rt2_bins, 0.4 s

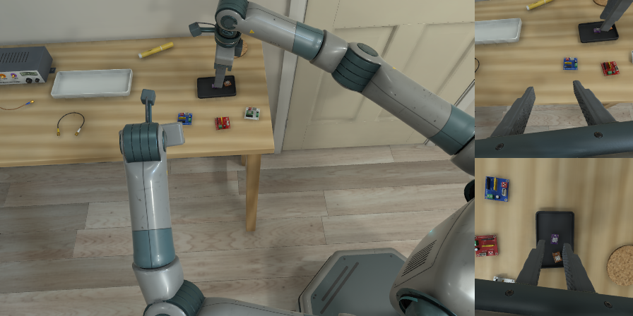R 835 -73 54, 20 4 -98, 62 -78 9, 32. L 775 197 120, 50 -40 -77, -63 -78 0, 70. Camera 275 446 865, 35 -37 -86, -74 -67 -2

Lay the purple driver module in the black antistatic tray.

0 97 108 158 147 104 129 144 128 128 128 128 128 128 116
